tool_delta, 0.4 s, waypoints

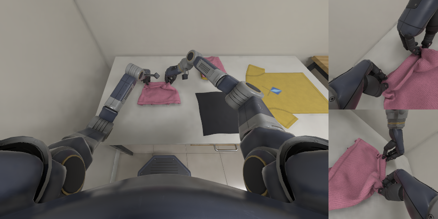R 43 566 539, 0 100 7, -97 -2 24, 0, tips 20 46 124, 20 63 126, 5 55 127, -12 50 122, -28 52 109. L -112 566 540, 0 100 7, -14 7 -99, 0, tips 14 -36 124, 22 -50 126, 2 -49 126, -13 -47 122, -28 -49 109. Base. Head 0 60. Camera 1409, 0 87 50, 100 0 0

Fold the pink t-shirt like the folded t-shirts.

R490502502500499501500t500533481i499479492m500486493r500500500l500500500 L498492502501500500500t505466483i496521489m504512493l500500500 B500500500 E500499
